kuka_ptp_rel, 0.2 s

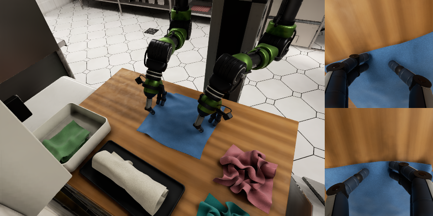R joints -13 -1 109 -9 -71 -165, 505 -137 18, -3 0 -100, -100 2 3, 40, tips 0 -29 146, 12 28 146, -12 28 146. L joints -16 1 107 6 -70 171, 504 86 18, -3 1 -100, 90 -43 -3, 39, tips 0 28 145, 12 -28 147, -12 -28 147. Torso joints 686. Base. Camera 961 200 600, -57 -39 -72, -49 87 -7

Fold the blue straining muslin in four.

R: PTP_REL {A1 -0.02, A2 -0.01, A3 -0.42, A4 -0.02, A5 0.38, A6 0.09}
R: GRIP(40.2)
L: PTP_REL {A1 0.03, A2 0.10, A3 -0.46, A4 0.05, A5 0.31, A6 -0.07}
L: GRIP(39.5)
